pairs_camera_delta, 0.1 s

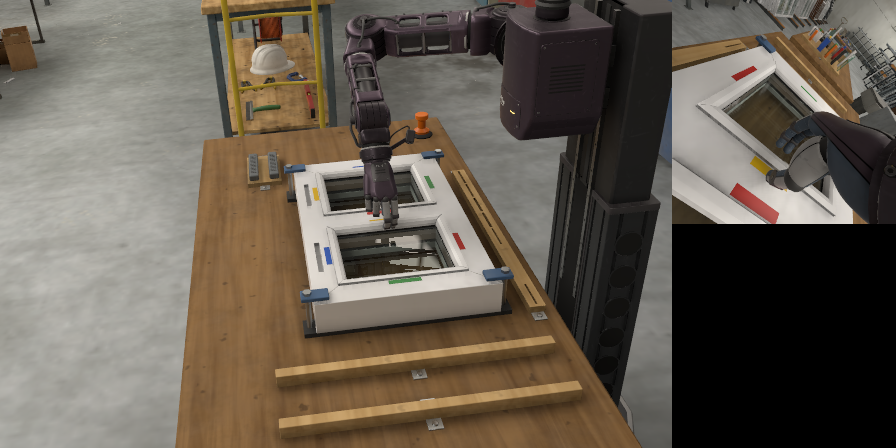R 103 -13 1449, 4 80 60, 12 59 -80, 30, tips 12 18 105, 20 61 105, 5 61 105, -8 34 55, -18 33 49. Base. Camera 1675, -5 -85 -52

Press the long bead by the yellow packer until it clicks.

position x=-1 y=-4 z=-8 rotation rx=-5.2 ry=+0.6 rz=-0.4 thumb thumb_x=+0 thumb_y=+0 thumb_z=+0 index index_x=+0 index_y=+1 index_z=+0 middle middle_x=+0 middle_y=+0 middle_z=+0 ring ring_x=+0 ring_y=+0 ring_z=+0 little little_x=+0 little_y=+0 little_z=+1 | base forward=+0 left=+0 turn_left=+0.0
